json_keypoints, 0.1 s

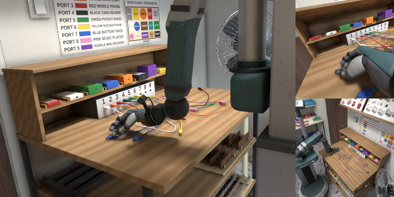R -46 618 800, -61 57 -55, 65 76 7, 16, tips 16 31 124, 24 62 125, 6 63 125. Base. Camera -611 7 1117, 75 61 -25, 61 -79 -8
{"arm": {"points": [27.7, 549.7, 865.2, -57.6, 604.4, 798.5, -34.4, 631.8, 800.9], "thumb": [16.2, 31.4, 124.2], "index": [23.9, 62.2, 125.2], "middle": [6.2, 62.6, 125.1]}, "base": [0.0, 0.0, 0.000]}

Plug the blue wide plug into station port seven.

{"arm": {"points": [27.8, 547.6, 862.6, -57.7, 602.4, 796.1, -34.2, 630.1, 798.6], "thumb": [15.2, 31.0, 124.2], "index": [24.0, 62.4, 125.4], "middle": [6.2, 62.8, 125.3]}, "base": [-0.1, 0.0, 0.000]}
